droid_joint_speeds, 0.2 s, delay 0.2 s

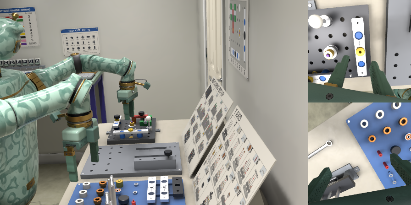R joints 124 53 -100 114 144 -114 107, 448 -238 168, 0 0 -100, 17 99 0, 110. L joints 134 76 -122 110 132 -108 -125, 434 409 103, -1 0 -100, -20 -98 0, 39. Torso joints 272. Base. Camera 785 -1147 599, -15 95 -27, 99 14 -6

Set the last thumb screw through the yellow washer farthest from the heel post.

[0.00, 0.00, 0.00, 0.01, 0.00, 0.00, 0.00, 0.00, -0.16, -0.69, 0.02, -0.32, 0.11, 0.30, 0.87, 0.64, 0.000, 0.000, 0.000, 0.00]
